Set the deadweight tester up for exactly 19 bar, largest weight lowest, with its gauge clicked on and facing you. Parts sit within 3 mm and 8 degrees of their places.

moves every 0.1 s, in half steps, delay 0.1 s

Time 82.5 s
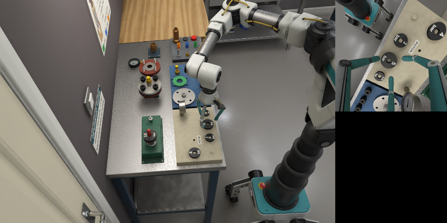C550 R533764453500600500400500497069t500459699i535520699m464521700e566674532

hold
hold
R503514498
R502532496
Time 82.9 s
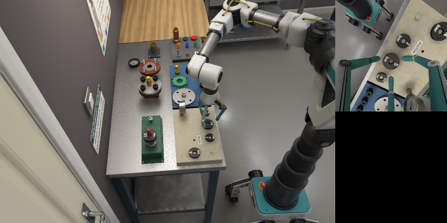C550 R533765453500600500400500497069t500459699i535520699m464521700e567674533

R503542498
R502540499
R502526499
hold
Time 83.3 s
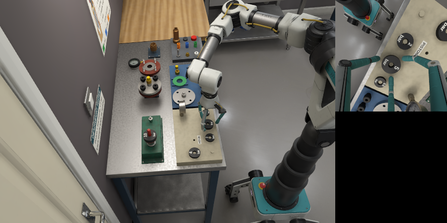C550 R533772453500600500400500497069t500459699i535520699m464521700e567677532

hold
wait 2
Rt500505500i496497500m505497500
Rt500510500m509495500
Rt500505500i496498500m504497500
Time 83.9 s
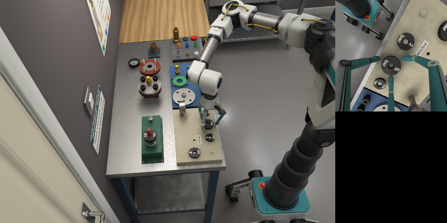C550 R534773453500600500400500497067t500460699i535520700m465520700e567678532

Rt500504500i495498500m504497500
Rt500503500i495498500
Rt500507499i491495498m510495498
Rt500520494i476486492m526485491
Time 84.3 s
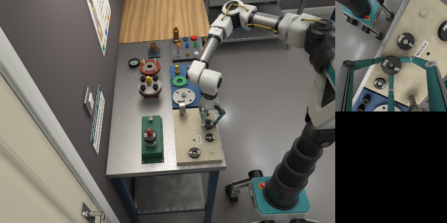C550 R534773453500600500400500497053t500467699i529517700m471516700e567678532

Rt500531490i463478485m539477484
R497484495t500525493i469482489m532481488
R487460492t500521494i473483490m528483490
R477430487t500518495i476484492m525485491
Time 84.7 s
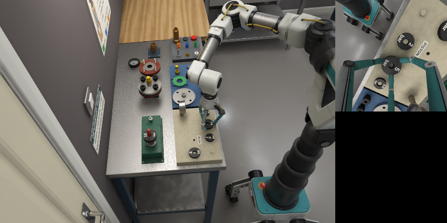C550 R533772453500600500400500497049t500470698i527517699m473515699e567678532

R467406483t500516496i478485493m523486493
R461392481i479486493m522487493
R453390481t500516496
R443396476e472452476
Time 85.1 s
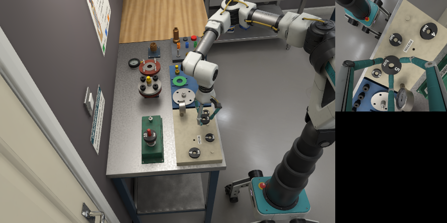C550 R527757451500600500400500497049t500469698i527517699m473516699e564673530

R432404471
R419416465
R406430460
R393448456
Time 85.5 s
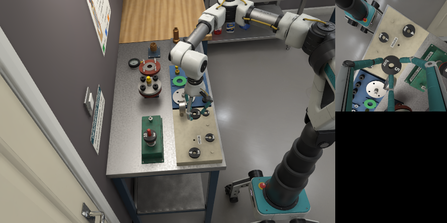C550 R515742446500600500400500497049t500469698i527517699m473516699e558665524

R387466453
R383482451
R383490451
R384494452
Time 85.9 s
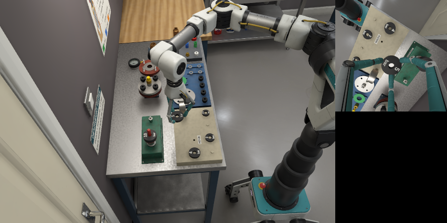C550 R495736438501600500400501497049t500469698i527517699m473516699e549663511

R388498455
R401500460
R419502465
R435502471
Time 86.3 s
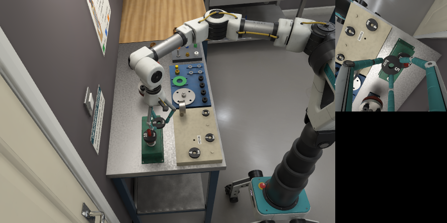C550 R476737431501600500400501497049t500469698i527517699m473516699e541663493

R446504476
R460502483
R479500490
hold
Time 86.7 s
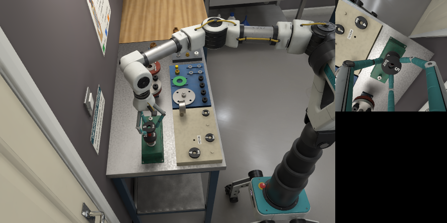C550 R467738427501600500400501497049t500469698i527517699m473516699e538664481

hold
hold
R503504498e499498496
R503512498
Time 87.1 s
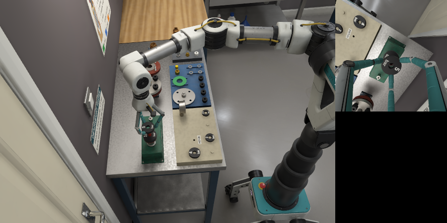C550 R466738427500600500400500497049t500469698i527517699m473516699e538664480

R503518498
R504524499
R503532498
R503540498
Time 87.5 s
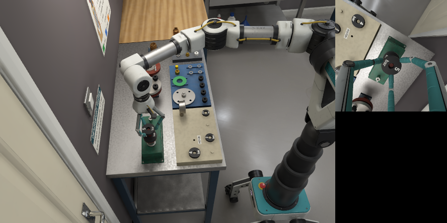C550 R466742427500600500400500497049t500469698i527517699m473516699e538665480

R503542498
R503538498
R502524499
hold
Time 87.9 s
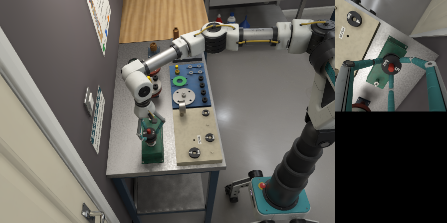C550 R466749427500600500400500497049t500469698i527517699m473516699e538668480

hold
hold
R503498498t500516497i479485493
Rt500505501i489491498m512493498
Rt500485504i514506505m487507505
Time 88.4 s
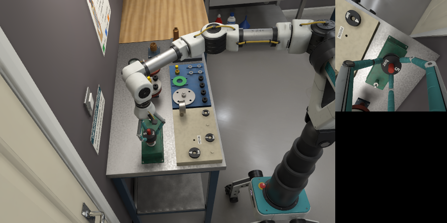C550 R466750427500600500400500497049t500469698i527516699m473516699e538669480

Rt500452504i534520505m466520505
Rt500443500i549530501m446531499
Rt500461496i540524495m459524495
Rt500482496m478513495
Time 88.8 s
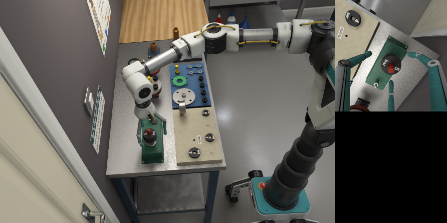C550 R466750427500600500400500497134t500422703i562535705m438536704e538669480

hold
hold
R504470499t500503500i498499500m503498500
R512444499t500509500i493496500m508495500
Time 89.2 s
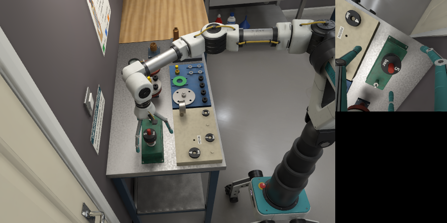C550 R466750427500600500400500497175t500404699i583548699m417548699e538669480

R537428502t500512500i490494500m510494500
R573436504t500512500i490495500m510494500
R604458508t500512500i490495500m510494500
R623478512t500512500i490494500m510494500
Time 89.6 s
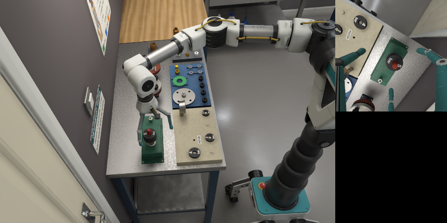C550 R471741427500600500400500497152t500418700i572541700m428541700e539665486

R633498512t500512500i490494500m510494500
R632512511t500512500i490494500m510494500
R622522510t500512500i490494500m510494500
R611530508t500512500i490494500m510494500
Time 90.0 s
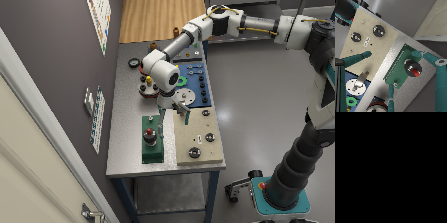C550 R492739430499600500400499497121t500434700i559534700m442534700e545663502

R601536507t500512500i490494500m510494500
R593542506t500512500i490494500m510494500
R590548505t500512498i490494500m510494500
R588552506t500512486i490494495m511494494
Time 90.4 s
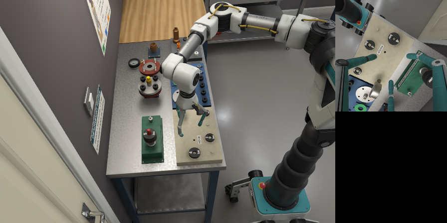C550 R510745432499600500400499497090t500451700i546526700m455526700e549667511

R587554507t500512476i490494485m511494484
R584554507t500510473i490494475m510494474e521522527
R575554505t500504487i495497482m503498487
R565550504t500502493i497499487m502499487
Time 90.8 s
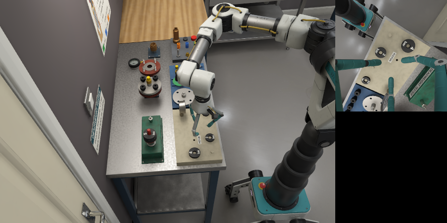C550 R525755433500600500400500497054t500468675i530517683m471517682e553671516

R547544502t500502498i498499500m502499499
R530536502t500507496i492496500m508495497
R516532499t500501500i499499499m501500500
R509532499t500497500i501501493m499501494
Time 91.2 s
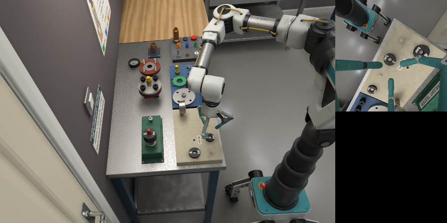C550 R533763434500600500400500497044t500472667i525515674m475514674e555674518

R503532498
R502528499
R502520499
hold
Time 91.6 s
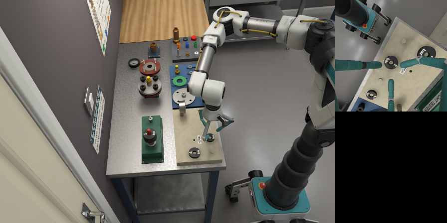C550 R534768434500600500400500497048t500469668i526515668m474515668e555677518

hold
R502498496
hold
hold
R502514499
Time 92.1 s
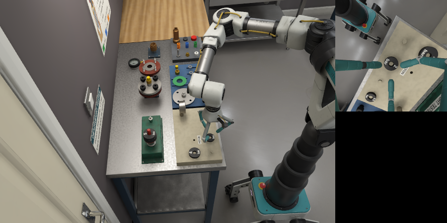C550 R534770434500600500400500497048t500469668i526515668m474515668e555678518

R502530496
R502544496
R502544496
R502542499
